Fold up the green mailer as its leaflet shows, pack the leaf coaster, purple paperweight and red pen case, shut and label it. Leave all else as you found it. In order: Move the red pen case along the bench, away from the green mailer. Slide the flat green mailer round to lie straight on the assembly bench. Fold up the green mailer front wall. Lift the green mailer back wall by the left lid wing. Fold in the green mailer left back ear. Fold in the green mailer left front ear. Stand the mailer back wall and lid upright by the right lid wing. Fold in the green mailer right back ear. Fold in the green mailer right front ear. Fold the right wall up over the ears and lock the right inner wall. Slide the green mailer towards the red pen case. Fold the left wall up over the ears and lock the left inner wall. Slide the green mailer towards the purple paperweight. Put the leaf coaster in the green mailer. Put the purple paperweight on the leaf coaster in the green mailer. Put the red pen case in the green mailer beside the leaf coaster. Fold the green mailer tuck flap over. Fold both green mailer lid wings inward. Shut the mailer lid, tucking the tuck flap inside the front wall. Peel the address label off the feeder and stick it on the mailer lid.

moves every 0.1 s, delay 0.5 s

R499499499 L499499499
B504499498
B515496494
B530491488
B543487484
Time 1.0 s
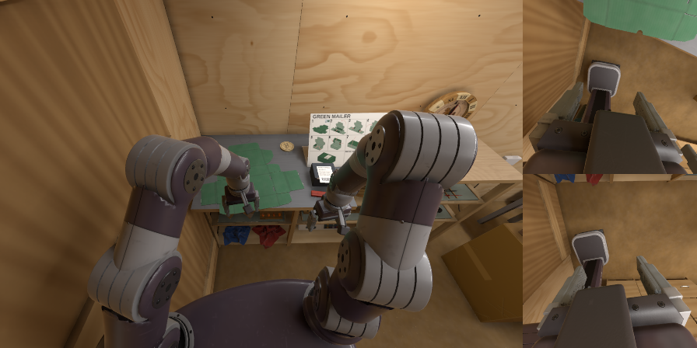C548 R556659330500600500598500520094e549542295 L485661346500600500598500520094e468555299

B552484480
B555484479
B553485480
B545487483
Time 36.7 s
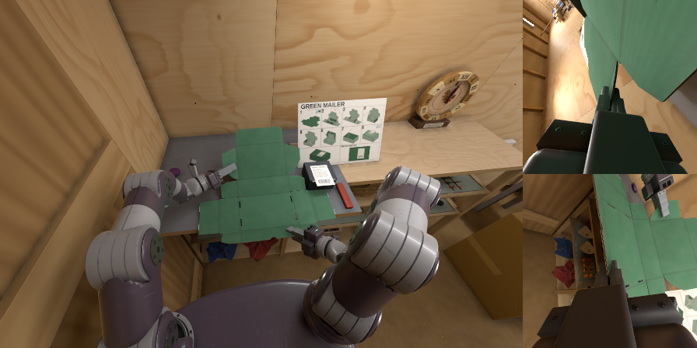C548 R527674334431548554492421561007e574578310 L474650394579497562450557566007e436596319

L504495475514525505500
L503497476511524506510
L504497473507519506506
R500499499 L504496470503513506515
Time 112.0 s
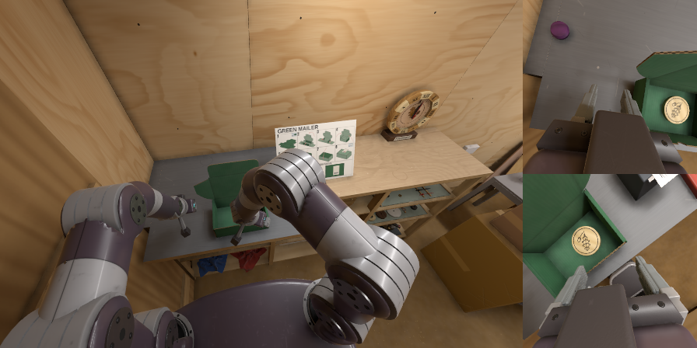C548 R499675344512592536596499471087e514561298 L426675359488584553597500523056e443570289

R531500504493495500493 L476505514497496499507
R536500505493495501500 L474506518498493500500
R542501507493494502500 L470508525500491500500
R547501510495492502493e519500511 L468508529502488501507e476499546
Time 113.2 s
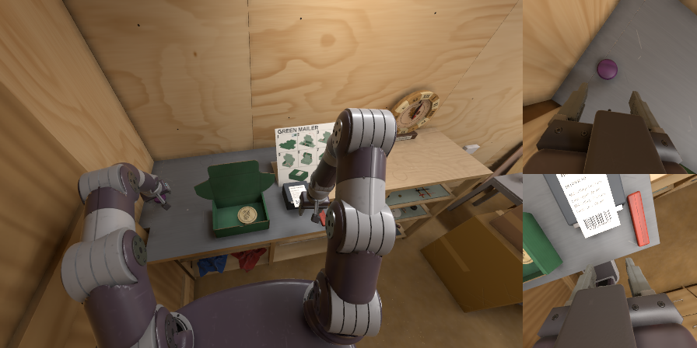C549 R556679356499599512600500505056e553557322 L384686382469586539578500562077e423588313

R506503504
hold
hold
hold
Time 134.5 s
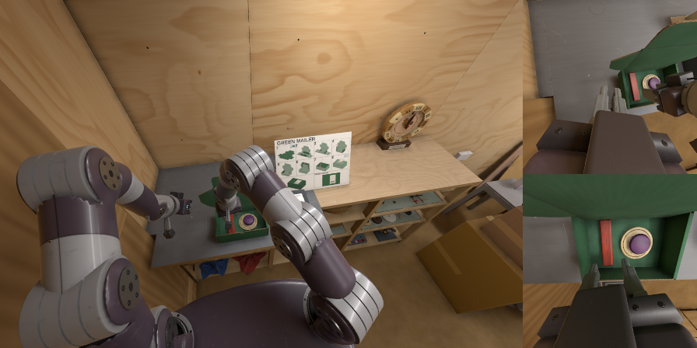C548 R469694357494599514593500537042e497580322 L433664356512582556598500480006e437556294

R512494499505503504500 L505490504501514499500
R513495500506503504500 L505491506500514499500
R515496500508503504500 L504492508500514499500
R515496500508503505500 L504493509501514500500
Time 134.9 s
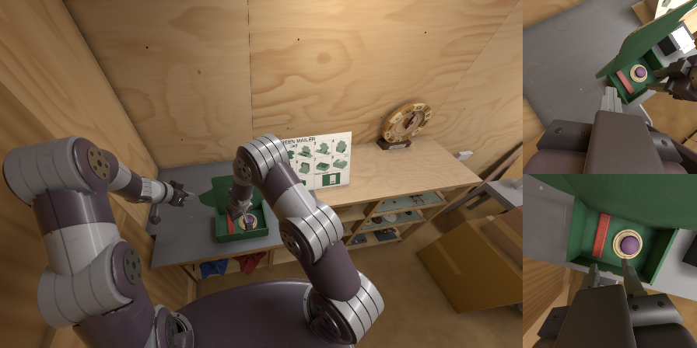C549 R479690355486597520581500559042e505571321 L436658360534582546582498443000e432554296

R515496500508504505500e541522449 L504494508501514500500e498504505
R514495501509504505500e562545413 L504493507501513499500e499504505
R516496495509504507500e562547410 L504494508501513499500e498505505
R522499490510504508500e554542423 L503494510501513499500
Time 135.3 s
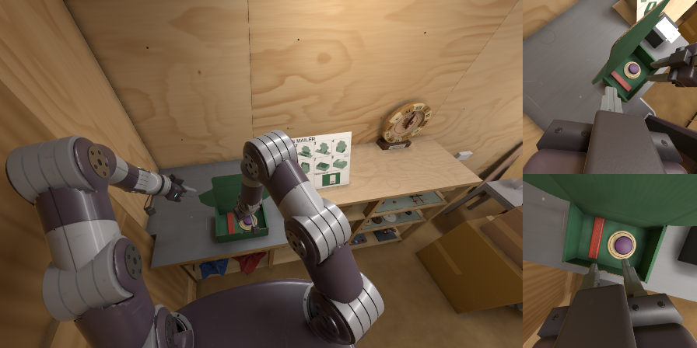C548 R483689355481594527583500556042e507569321 L438655363542582540571498430000e431555298

R528502491512505507500e543533443 L503496511500513499500e497509510
R528503494512506506500e529521466 L503497512500512499500e497516513
R521500499509505505500e512507488 L503497513501512500500
R516496502507503504500 L502498514501512500500
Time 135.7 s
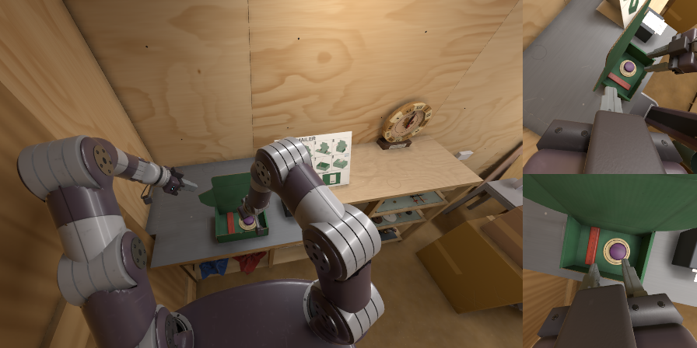C549 R487685358477590538585500553042e517571310 L439652367550581531554498416000e429558302

R521494506509497504500 L505499516501512499500
R528491509510489505500 L511499517501512499500
R533488511509482507500 L518499518501512500500
R537486514507475507500 L526501517500508500500
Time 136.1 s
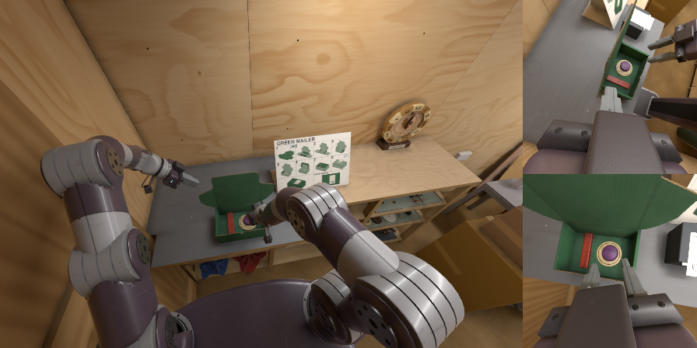C548 R494685358473581551588500547042e527580297 L439651372555581522540498408000e427563307

R538486517505470505500 L532503516
R535487520503466502500 L533505515
R531488521501464500500 L531505514
R524490522500463497500e527503547 L523503510e509508505
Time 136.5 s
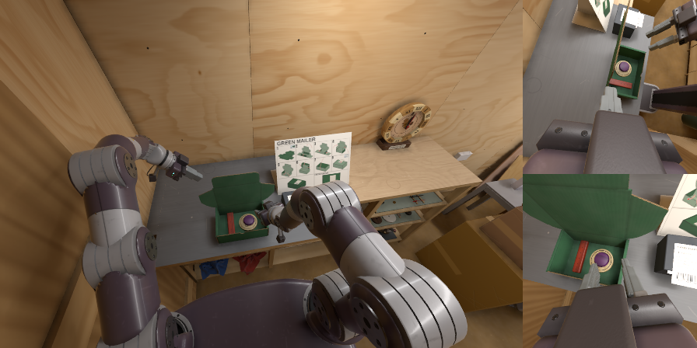C548 R505683361462572558584500555042e534579297 L443651379559580512522499403000e429572313

R517491523499463493500 L515501506
R507494527500465490500 L507500502501500500500
R498497531501468488500
R488504528503474489500
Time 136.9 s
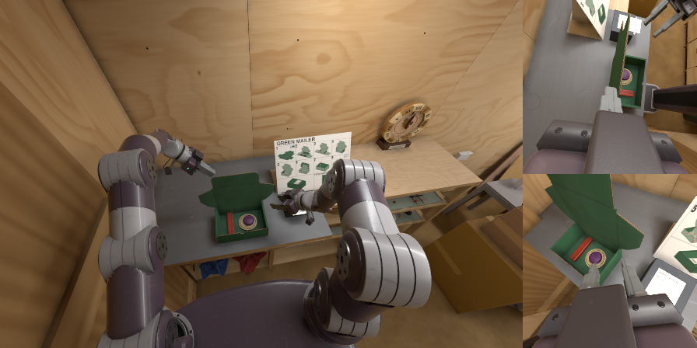C549 R518677369436566540552500585042e549578311 L454653386559580509518498402000e433578318

R482510523503482490500
R483511513503490494500
R488509505502496497500
R494505499
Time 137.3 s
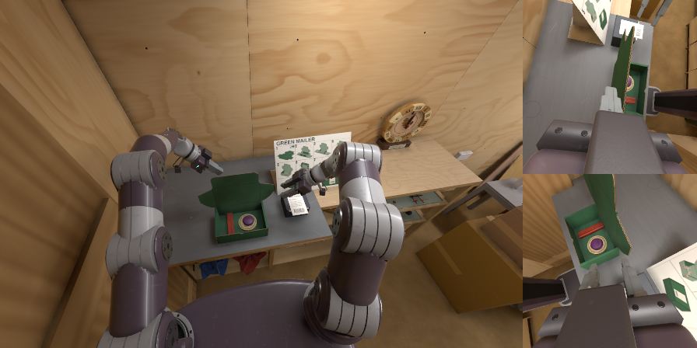C549 R523674382432574500498498600042e555583332 L460654388559580510518499402000e437580320

R498501498501500500500
hold
L500499499
hold
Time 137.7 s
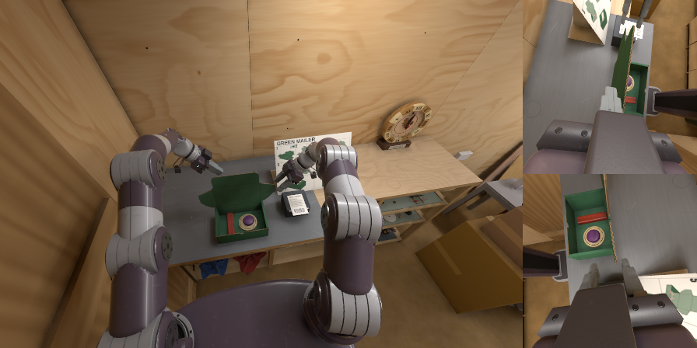C549 R518678388441580491480496598042e550590337 L460654388559580510518499402000e438580319

hold
R499498499
hold
R499499498
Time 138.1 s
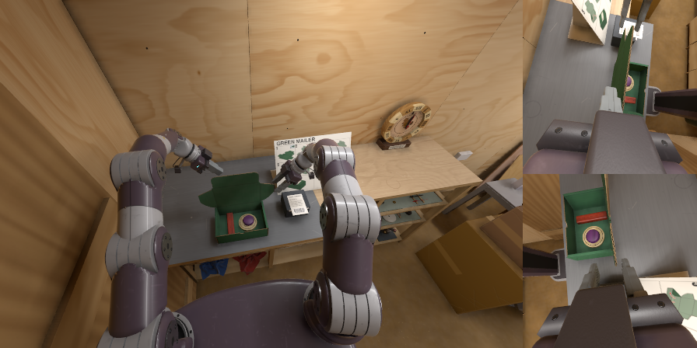C549 R517679389441580491479496598042e549591338 L460654388559580510518499402000e437580320

L500499499
hold
hold
R497503499 L511501500
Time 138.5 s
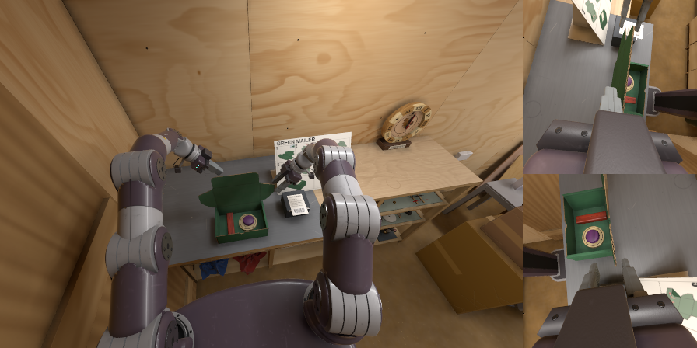C549 R517679389441580491479496598042e549591338 L460654388559580510518499402000e437580320

R493508500499500500496 L524504503
R490513501498500500500 L535506506
R489516501498500500496 L540506508
R488517501499499500500 L541505508
R488516499499500500497 L540505506500500499500
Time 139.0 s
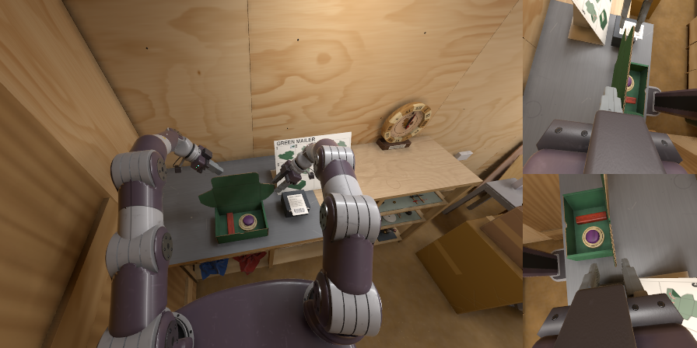C549 R517679389441580491479496598042e549591338 L460654388559580510518499402000e437580320

R489513498 L534504504
R490511497500500500500 L529503502
R492508497 L521502500
R495505498501500500469 L513500500
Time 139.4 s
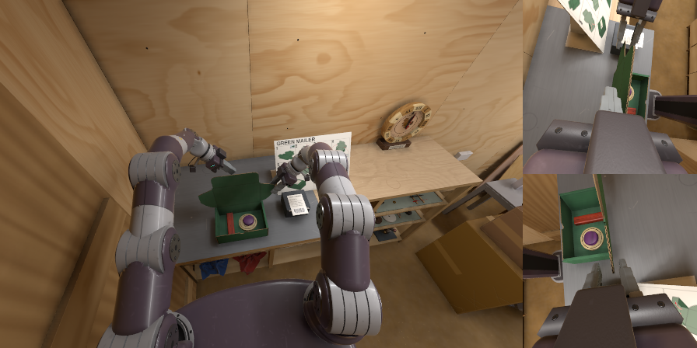C549 R512686389441580488478498598034e546598340 L477657392559580509518499402000e446584323

R497502498 L506499500
hold
hold
L499499497
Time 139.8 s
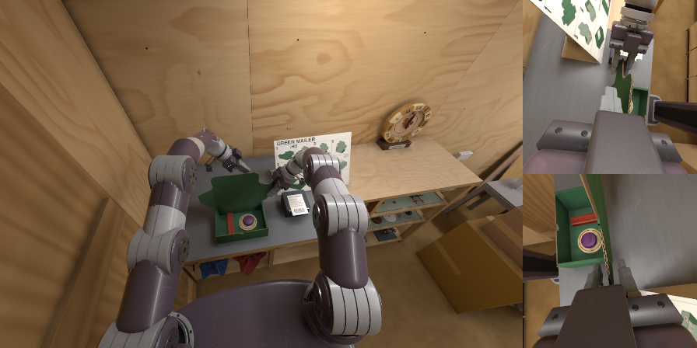C549 R508691389441580488478499598031e544602341 L489659394559580509517498402000e452587324

L500498489
L502497480
L504498471
L505501466
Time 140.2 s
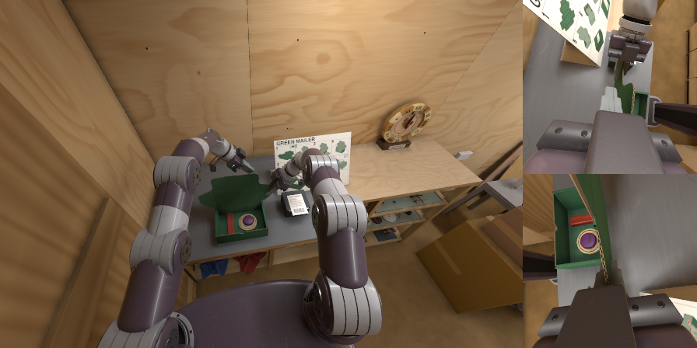C549 R508692389441580488479498598006e543603341 L492659395559580509518499402000e454588324

L505508466
L504516467499500500500
R500500500 L502524473
L500528479
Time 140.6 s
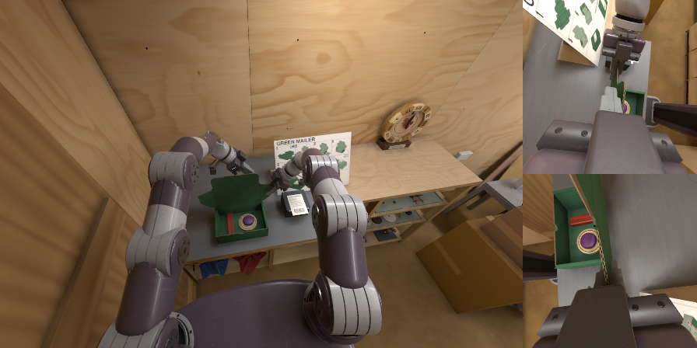C549 R508692389441580488478498598006e543603341 L493659388560580510518499402000e455580321

L500524486
L500518492
L500512495
L499505496
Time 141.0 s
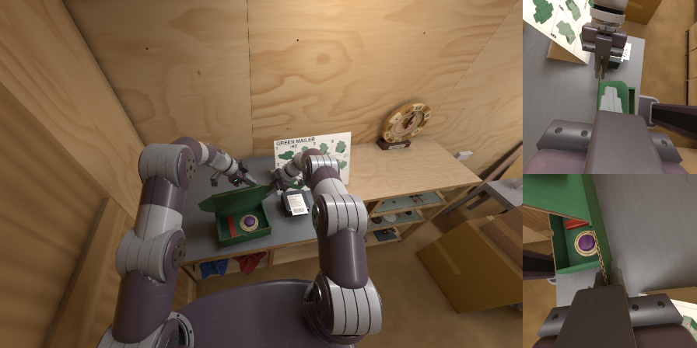C548 R507692389440580489477496597007e543602342 L495664377560579511519500402000e456573318

L492493496
L484482496
L474472496
L467468495500500500513
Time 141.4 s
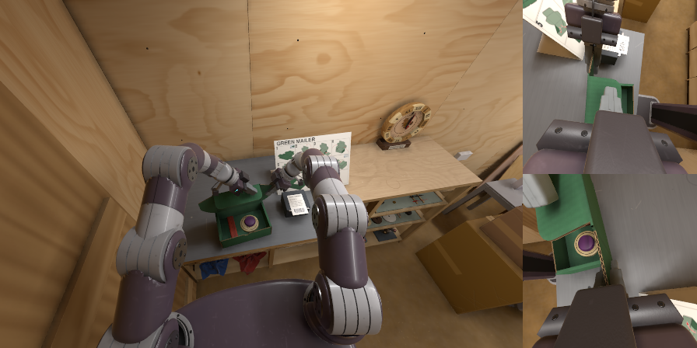C548 R507692389441580489478497597007e543603342 L495671374560579511518500402000e456576319

L459474494
L451484495500499500500
L444495495
L439502496500499501507
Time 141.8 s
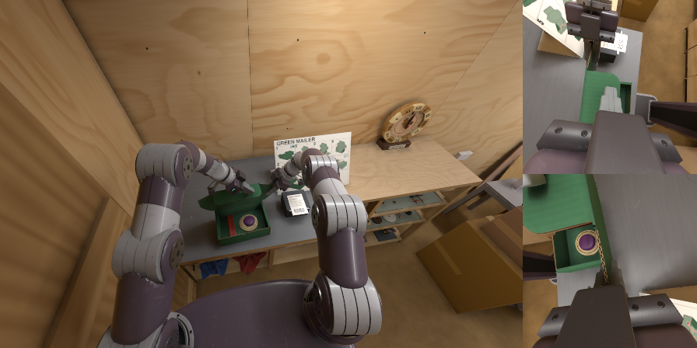C549 R507692389441580488478498598006e543603342 L491666373560580510518499402000e455573318

L438508497500498501500
L441512498501498500510
L447518500501498500500
L453524503501498501511
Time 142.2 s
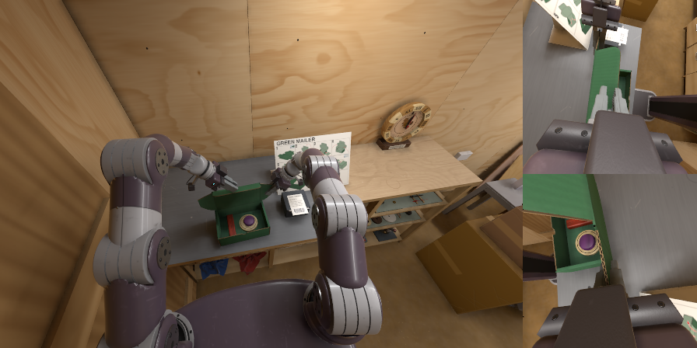C549 R507692389441580489479498598006e543603342 L471657370560580511519499402013e442566312

L459528505
L465528507501499501503
L474522506
L483515504
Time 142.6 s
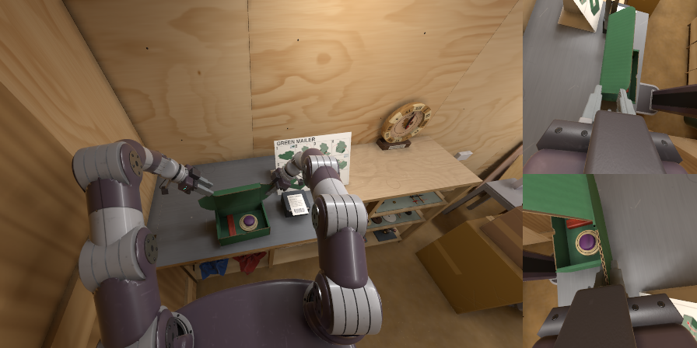C549 R508692389441580489479498598006e544603342 L447662370559579514522500402030e429571313

L492507501500499500500
hold
L500499499
hold
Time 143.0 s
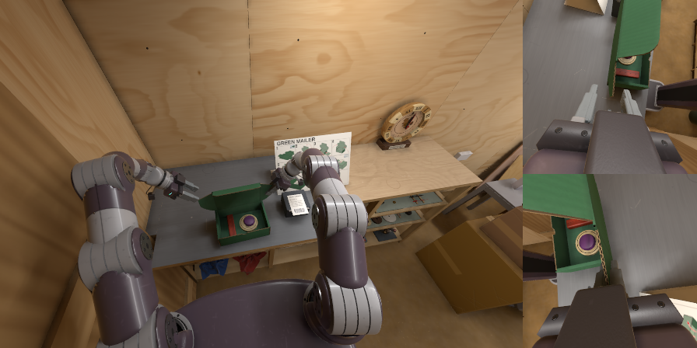C549 R508692389441580488479498598006e544603341 L432673372559580515523501403044e420583315

L501500499500499501500
L505505495501497501500
L509510490501495500497
L512515490501494500500
L515520492501495501494
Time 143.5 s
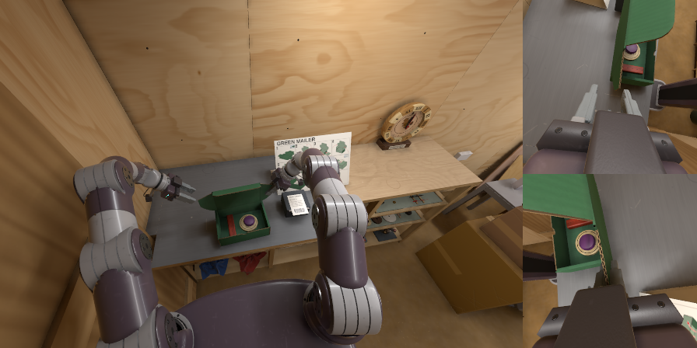C549 R508692389441580489479498598006e544603341 L430675373559580515524501403044e419585316

L517523498501497501500
L518524502500499500496
L517521504
L514518503
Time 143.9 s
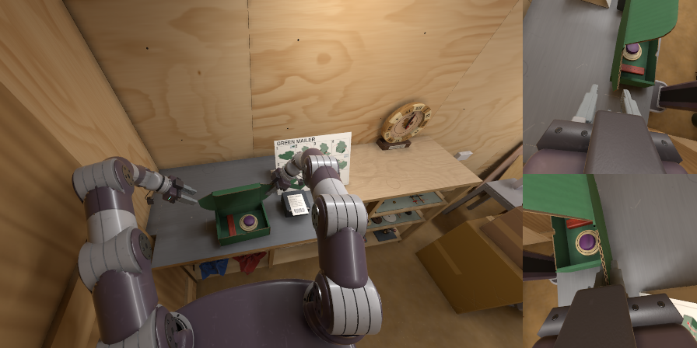C549 R508692389441580489479498598006e544603341 L432678370558580519529502404041e420583315

L509512502
L506507501500499500469
L503502500
hold
